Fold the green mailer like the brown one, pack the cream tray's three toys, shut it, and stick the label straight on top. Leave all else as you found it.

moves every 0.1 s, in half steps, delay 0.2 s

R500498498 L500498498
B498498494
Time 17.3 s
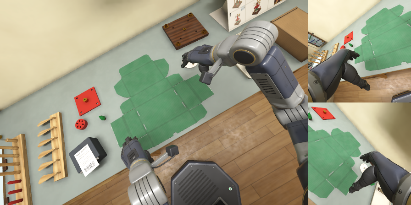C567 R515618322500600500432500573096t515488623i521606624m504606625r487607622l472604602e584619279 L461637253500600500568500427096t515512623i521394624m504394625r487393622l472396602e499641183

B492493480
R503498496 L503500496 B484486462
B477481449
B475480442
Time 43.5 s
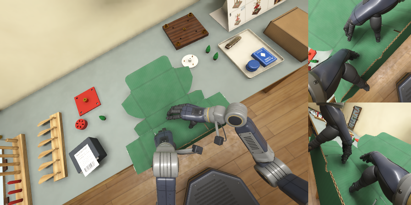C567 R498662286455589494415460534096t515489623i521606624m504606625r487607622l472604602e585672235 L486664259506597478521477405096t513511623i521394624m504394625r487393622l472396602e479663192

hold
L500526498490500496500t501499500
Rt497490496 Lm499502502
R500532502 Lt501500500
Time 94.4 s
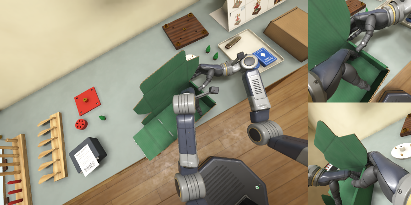C567 R514649326428520433432499573066t516507624i521588625m504587625r488588622l472590609e583666270 L518663308535592484519477405096t516513623i521398625m504394625r489396622l472396602e502648223

R493536493i501499501 Li500499500
R498540498 Li500501501r496492498
R497542495t493500500 Li500499500r496492498
R495538493t486500500 L500518498r496491498
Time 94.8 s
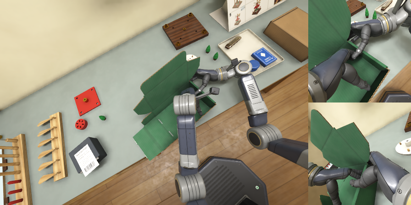C567 R512654324428519433432499573066t527506624i521587626m504587625r488588622l472590609e584668268 L518663308535592485519477405096t516512623i521396625m504394625r489396622l472396602e503648223

R495522495t481499500i499500500 Li501498499
R497508495t477499500i499501499 Li501497499
R497506495t475499499 Lr496491498
Rt475500499
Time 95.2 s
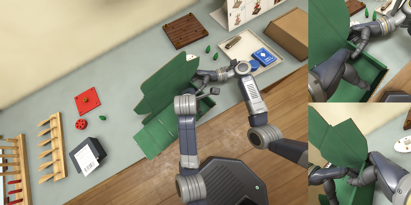C567 R512654324429520433431500573066t529506624i521587626m504587625r488588622l472590609e584667268 L519663308535593485519477405096t516512623i520397625m504394625r488395622l472396602e503648223

Rt476500498 Li502496498r495490497
R498518498 Lr495489497
Rt476501497
Rt476501497
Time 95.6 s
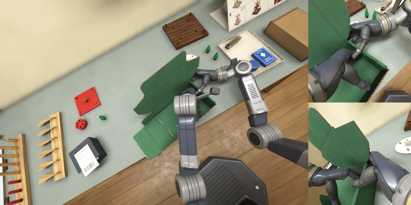C567 R511653324429520433432500573067t522506624i521588625m504587625r488588622l472590609e583667268 L519663308535593485519477405096t516512623i520396625m504394625r488395622l472396602e503648223

Rt476501497i501499501 Li502495498r495489497
Rt476501497
Lr494489497
Lr494488496
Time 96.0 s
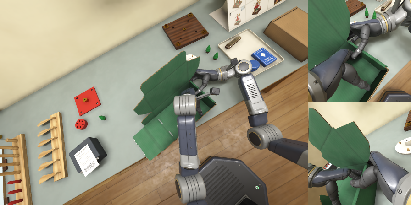C567 R511653324428520433432501573067t519506624i521588626m504587625r488588622l472590609e583667268 L519663308535592485519477405096t516512623i521396625m504394625r488394622l472396602e503648223

Li502494498
Rt477501497
Ri499500499
Rt477501497
L496510499t499500500i502495498r494492497
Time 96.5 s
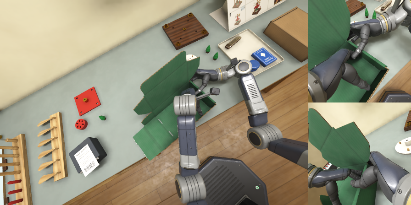C567 R511653324428520433432501573067t519506624i522587626m504587625r488588622l472590609e583667268 L519663307535592485519477405096t516512623i521395624m504394625r488391621l472396602e503648223

Rt477501497i500501500 L490496496r495494498
L478480488
Rt476502497 L464468472i500499500r500503501
Rt476503497 L460458461i499502501r504508503
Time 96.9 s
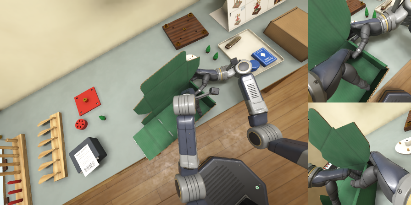C567 R511653324428520433432501573068t519505624i521587625m504587625r488588622l472590609e583667268 L518662307535592483519476405096t515512623i522392623m504394625r484384619l472396602e502648223

Rt476504497 L464450460r504508503
L479450464502494500500r503506502
Rt484502498i500499500r500498500l500497500 L499462467506484501500
Rt494506500i500496500m500498500r500494500l500494500 L515482472508474503500
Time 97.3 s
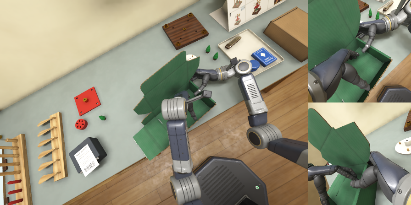C567 R511653324428521433432501573069t518504625i521588625m504587625r488588622l472590609e583667268 L509652299536592483519475405096t515512623i522393624m504394625r486391621l472396602e497647222

Rt496511500i500494500m500497500 L528500478510468504500
Rt495511500i500494500 L533514485512468504500
Rt492508500m500497500r500497500l500497500 L532520489514468504500
Rt490505500r500496500l500497500 L531532499515470504500
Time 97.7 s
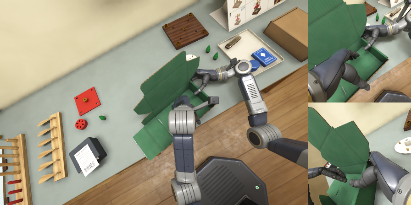C567 R511654324429521433432501573064t524506625i521585625m504586625r488583622l472584609e584668268 L512649294537593495536481409096t515512623i522394624m504394625r487393622l472396602e499652219

Rt489503500m500498500r500496500l500496500 L528550515517472505500
Rt489502500m500498500r500499500 L527554520516480502500
L527548518510488502500
Rt488502500 L524538518506494501500
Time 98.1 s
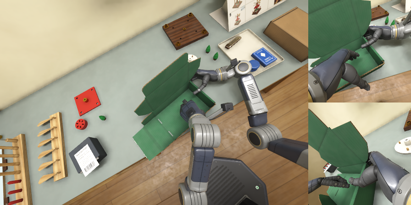C567 R511654324428520433432500573058t527510624i521583625m504583625r488581622l472581609e584668268 L519656295532594515557493418096t515512623i522394624m504394625r487393622l472396602e506662212

Rt488501500 L517530519
Ri500499500 L510524516502500498500
L503522507
L500520500
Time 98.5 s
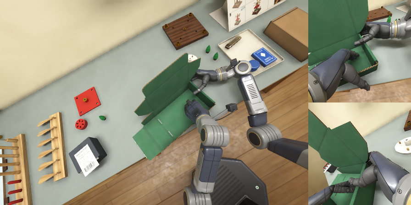C567 R511654324428520433432500573059t527509624i521583625m504582625r488581622l472580609e583668268 L524665300531593522562498421096t515512623i522394624m504394625r487393622l472396602e509666208

L500518500498500500500t501499500
hold
Rt488500500
hold
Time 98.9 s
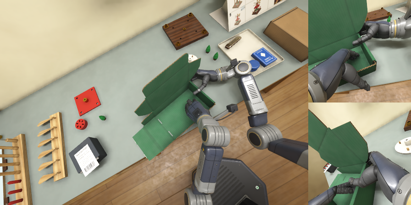C567 R511654324428520433432500573058t527509624i521583625m504582625r488581622l472580609e583668268 L524666301529593524563501422096t515512623i522394624m504394625r488393621l472396602e510667207

hold
Lr498500500
hold
hold
hold
Lt499500500r498500501
Lr497500501
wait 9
Lr497500501
hold
hold
R498494498t489500500i500499500m500500499
R502474500i500501500m500501500r500502500l500503501
